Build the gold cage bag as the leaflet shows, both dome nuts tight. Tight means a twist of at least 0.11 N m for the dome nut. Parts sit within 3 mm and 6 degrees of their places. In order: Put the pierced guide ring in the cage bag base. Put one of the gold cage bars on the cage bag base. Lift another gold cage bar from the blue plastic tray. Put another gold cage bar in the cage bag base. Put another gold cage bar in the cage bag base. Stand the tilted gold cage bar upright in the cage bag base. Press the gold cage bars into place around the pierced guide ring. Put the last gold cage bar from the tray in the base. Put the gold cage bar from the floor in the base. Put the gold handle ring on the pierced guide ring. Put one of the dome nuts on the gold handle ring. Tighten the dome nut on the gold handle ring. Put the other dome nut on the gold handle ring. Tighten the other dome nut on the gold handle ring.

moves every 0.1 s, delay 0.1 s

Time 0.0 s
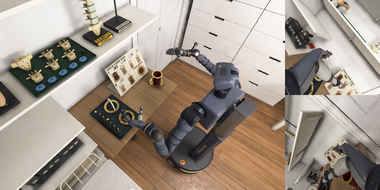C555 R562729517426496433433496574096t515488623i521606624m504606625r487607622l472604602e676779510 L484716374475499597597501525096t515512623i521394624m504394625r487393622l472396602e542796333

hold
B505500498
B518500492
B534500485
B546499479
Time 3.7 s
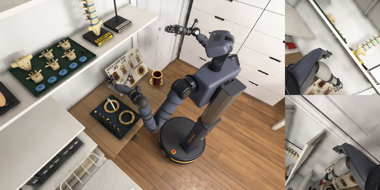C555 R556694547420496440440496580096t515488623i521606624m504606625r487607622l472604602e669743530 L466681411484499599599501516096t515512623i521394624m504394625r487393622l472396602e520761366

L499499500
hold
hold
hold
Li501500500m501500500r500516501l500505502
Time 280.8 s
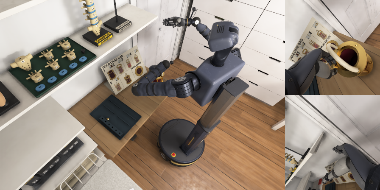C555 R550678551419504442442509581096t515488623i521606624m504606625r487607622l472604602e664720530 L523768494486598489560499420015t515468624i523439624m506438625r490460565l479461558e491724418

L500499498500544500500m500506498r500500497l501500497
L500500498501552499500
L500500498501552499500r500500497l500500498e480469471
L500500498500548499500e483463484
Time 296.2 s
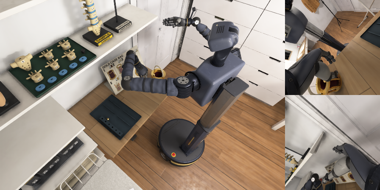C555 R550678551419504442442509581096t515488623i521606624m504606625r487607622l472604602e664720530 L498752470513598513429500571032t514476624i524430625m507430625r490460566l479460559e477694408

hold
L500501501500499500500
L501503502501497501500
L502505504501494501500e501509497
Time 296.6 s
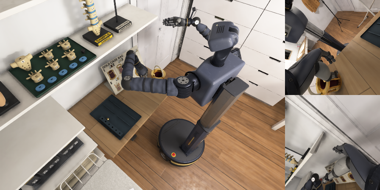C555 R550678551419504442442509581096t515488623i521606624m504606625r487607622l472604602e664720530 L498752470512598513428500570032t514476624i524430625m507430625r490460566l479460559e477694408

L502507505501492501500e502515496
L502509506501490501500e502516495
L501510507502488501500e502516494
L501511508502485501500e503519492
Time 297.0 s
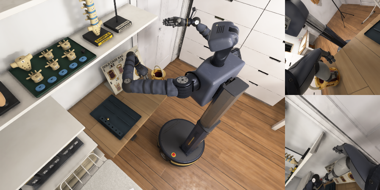C555 R550678551419504442442509581096t515488623i521606624m504606625r487607622l472604602e664720530 L499755473509598516420498560032t514476624i524430625m507430625r490460566l479460559e478699407

L500512508502482502500e504521490
L498513508502479501500e505524488
L496514507501476500500e506524487
L493515506500474500500e508526485
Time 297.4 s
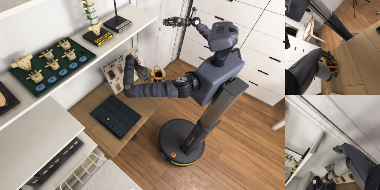C555 R550678551419504442442509581096t515488623i521606624m504606625r487607622l472604602e664720530 L498761476502598520407495535032t514476624i524430625m507430625r490460566l479460559e480707403

L489516504500472500500e509527482
L485517502500469499500e511528479
L480516498499466498500e512526476
L476517494499465498500e513525474
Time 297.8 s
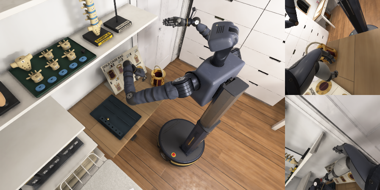C555 R550678551419504442442509581096t515488623i521606624m504606625r487607622l472604602e664720530 L492768478495598518400497492032t514476624i524430625m507430625r490460566l479460559e484719396

L472518489498464498500e514523472
L468518483497462498500e515521470
L464518478497461497500e516518468
L460518472497461497500e517516467
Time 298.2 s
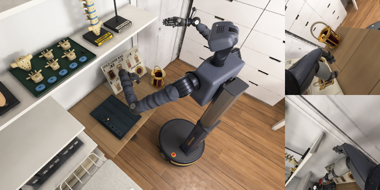C555 R550678551419504442442509581096t515488623i521606624m504606625r487607622l472604602e664720530 L479775471491599510419499441032t514476624i524430625m507430625r490460566l479460559e490729384

L458516465497461498500e518513467
L457514460497462499500e518510466
L456512455497463500500e517507467
L457510451497464500500e517505468
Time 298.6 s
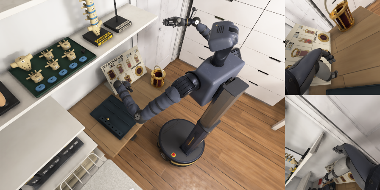C555 R550678551419504442442508581096t515488623i521606624m504606625r487607622l472604602e664720530 L462782455492600501464498407032t514476624i524430625m507430625r490460566l479460559e498735371

L459507449498466501500e517502469
L461504447499468502500e516499471
L463501447499470503500e515497473
L467498448499473503500e513496475
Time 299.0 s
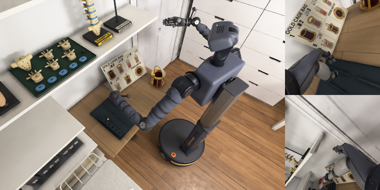C555 R550678551419504442442509581096t515488623i521606624m504606625r487607622l472604602e664720530 L445784432492600495514497401032t514476624i524430625m507430625r490460566l479460559e505736358

L471496451499476504500
L474494455499479504500
L478493460499482504500
L483492466499485504500e507494486
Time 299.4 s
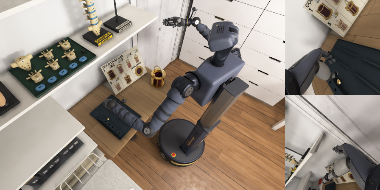C555 R550678551419504442442509581096t515488623i521606624m504606625r487607622l472604602e664720530 L433782411489599492547498412032t514476624i524430625m507430625r490460566l479460559e511734348

L487493473500489503500e505494488
L490494479500492503500e503495491
L493496486500494502500
L496498493
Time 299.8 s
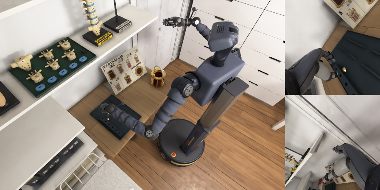C555 R550678551419504442442509581096t515488623i521606624m504606625r487607622l472604602e664720530 L427780400487599490560500420032t514476624i524430625m507430625r490460566l479460559e514732343

hold
L500500500499500500500
hold
hold
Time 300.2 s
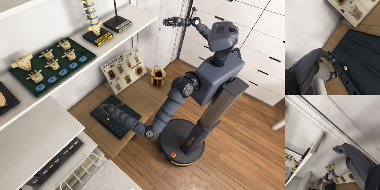C555 R550678551419504442442509581096t515488623i521606624m504606625r487607622l472604602e664720530 L427779399486599489562500421032t514476624i524430625m507430625r490460566l479460559e514731342

L501513500
L501526500
L501530500
L500525501
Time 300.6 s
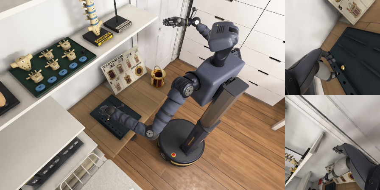C555 R550678551419504442442509581096t515488623i521606624m504606625r487607622l472604602e664720530 L427786399487599489562500421032t514476624i524430625m507430625r490460566l479460559e515733344

L500515501
L500505500
hold
hold
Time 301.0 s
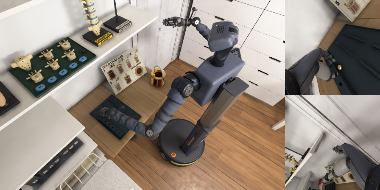C555 R550678551419504442442509581096t515488623i521606624m504606625r487607622l472604602e664720530 L427792399487598489562500421032t514476624i524430625m507430625r490460566l479460559e515735346

L500507500
L500513500
L500516500
L500516499
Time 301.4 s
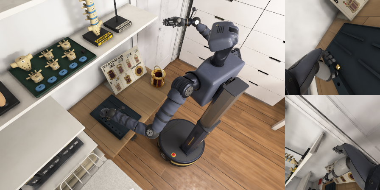C555 R550678551419504442442509581096t515488623i521606624m504606625r487607622l472604602e664720530 L427795399487598489562500421032t514476624i524430625m507430625r490460566l479460559e516736346

L500516500
L501519498500500500500t501499500
L500519497
L499519497t504498501
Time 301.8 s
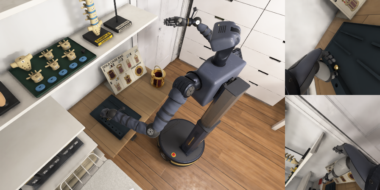C555 R552678551419503442442508581096t515488623i521606624m504606625r487607622l472604602e664720530 L427797399485598489562500421033t512477624i524430625m507430625r490460566l479460559e515737348

Lt505498501
Lt506497501
L499518496
L499512497502499499500t506496501
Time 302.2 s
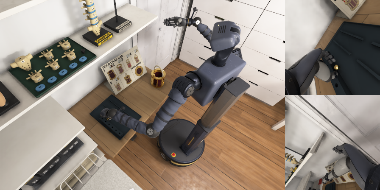C555 R552678551419503442442508581096t515488623i521606624m504606625r487607622l472604602e664720530 L427797399485598488562500422033t512478624i524430625m507430625r490460566l479460559e515737348

L499505497502498499500t507496502
L500500499502498499500
L502496501502497500500t506497501
L503496502t504498500
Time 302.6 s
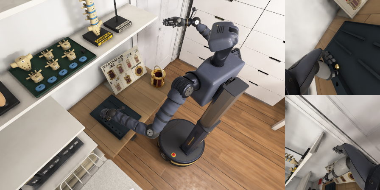C555 R550678550419504442442509581096t515488623i521606624m504606625r487607622l472604602e664720530 L427796399487598488564499423030t517475626i524430625m507430625r490460566l479460559e516737347

Lt498501499
Lt496502499
hold
L499501500
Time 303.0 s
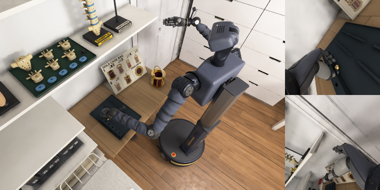C555 R550678551419504442442508581096t515488623i521606624m504606625r487607622l472604602e664720530 L428795399486598489565501424030t516475625i524430625m507430625r490460566l479460559e517738347

L499505501500500499500t499501500
L500508501
L500509501
L500510500
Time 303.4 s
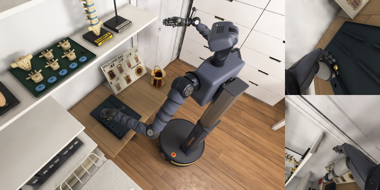C555 R550678551419504442442509581096t515488623i521606624m504606625r487607622l472604602e664720530 L427798400487599489565500424031t515476625i524430625m507430625r490460566l479460559e517738348

L499510500
L500509500
L500506500
L500502500500501500500
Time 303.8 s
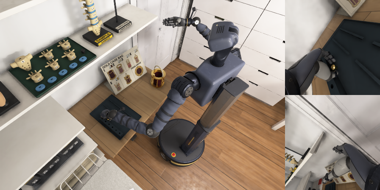C555 R550678551419504442442509581096t515488623i521606624m504606625r487607622l472604602e664720530 L427802400487599489565500424031t515476625i524430625m507430625r490460566l479460559e517739349

hold
hold
Lt500495500i500505500m499504500
Lt500494500m499505500
Lt500494500i500506500m500505500
